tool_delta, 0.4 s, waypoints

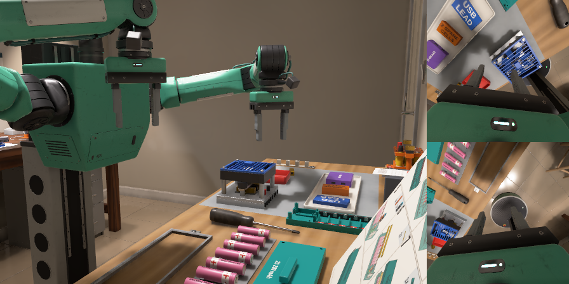R -150 66 717, 0 100 0, -93 0 -37, 60. L 158 137 992, 1 100 -1, -96 0 -28, 62. Base. Camera 309, 0 15 99, 100 1 0

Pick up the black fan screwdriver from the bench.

R515538505500500576500 L570553525498502594500 B500500500
